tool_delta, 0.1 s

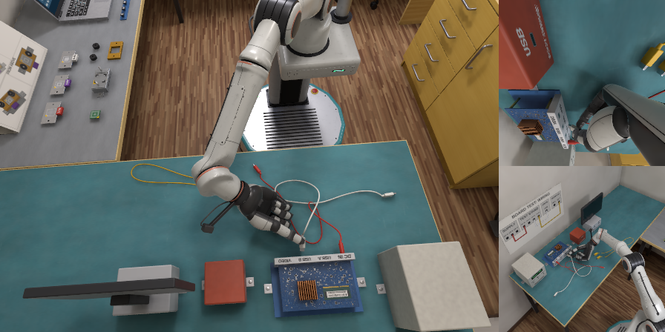R 96 785 160, 85 9 -52, 5 97 24, 0, tips 24 52 177, 23 78 178, 9 64 88, -15 62 79, -31 59 72. Base. Camera 841, -4 90 44, 100 4 0

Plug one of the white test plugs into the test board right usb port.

R505499503500496493500t503510497i501490496m500500500r500500500l501500500
